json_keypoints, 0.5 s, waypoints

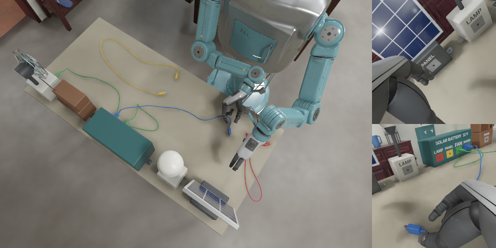R 467 112 798, 64 46 -62, 59 -81 0, 13, tips 15 27 124, 15 66 125, 6 44 74. L 601 218 871, 0 0 -100, -100 0 0, 96, tips 15 12 123, 21 -106 124, 4 -106 125. Base. Camera 916 158 1841, -29 -18 -94, -57 82 1
{"right": {"points": [391.1, 55.8, 872.3, 457.8, 124.9, 798.5, 477.2, 98.3, 798.4], "thumb": [15.0, 27.2, 124.5], "index": [15.5, 66.3, 125.4], "middle": [6.1, 44.0, 74.2]}, "left": {"points": [600.9, 217.7, 991.2, 542.8, 217.6, 871.2, 658.8, 217.7, 871.2], "thumb": [15.2, 12.0, 123.1], "index": [21.2, -105.7, 124.2], "middle": [4.1, -106.2, 125.3]}, "base": [0.0, 0.0, 0.000]}

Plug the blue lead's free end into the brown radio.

{"right": {"points": [421.9, 69.3, 846.9, 490.4, 136.0, 773.1, 506.2, 114.3, 773.1], "thumb": [15.0, 32.2, 124.5], "index": [15.5, 61.3, 125.4], "middle": [6.0, 44.0, 74.1]}, "left": {"points": [600.8, 217.7, 991.1, 542.7, 217.6, 871.2, 658.7, 217.7, 871.1]}, "base": [-0.1, 0.0, 0.000]}
